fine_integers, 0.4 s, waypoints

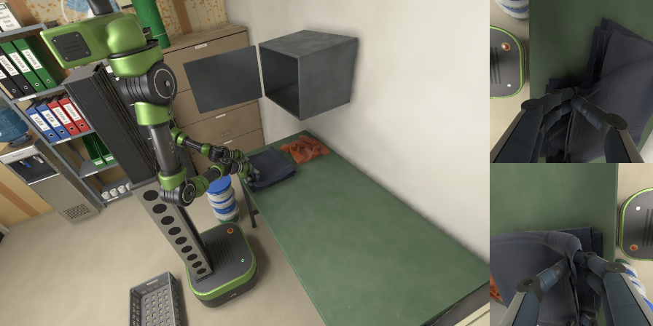R 381 -62 54, 38 0 -93, -93 3 -38, 0, tips 0 -8 146, 12 8 146, -12 8 147. L 378 72 53, 37 0 -93, 93 5 37, 0, tips 0 9 146, 12 -5 147, -12 -5 147. Base. Camera 133 -942 935, 18 76 -63, 91 -37 -18
38150,-6166,5395,-19709,20393,-3806,0,0,-790,14607,1152,803,14604,-1152,752,14743,37828,7164,5324,19593,20561,3818,0,0,885,14607,1151,-503,14677,-1152,-505,14743,0,0,0

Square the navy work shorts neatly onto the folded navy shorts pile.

37868,-6250,5395,-19925,20601,-3542,2125,0,-2272,14534,1152,2296,14637,-1152,2241,14674,37772,7092,5509,19741,20735,3527,2003,0,2291,14545,1151,-2121,14676,-1152,-2214,14684,-7,0,0
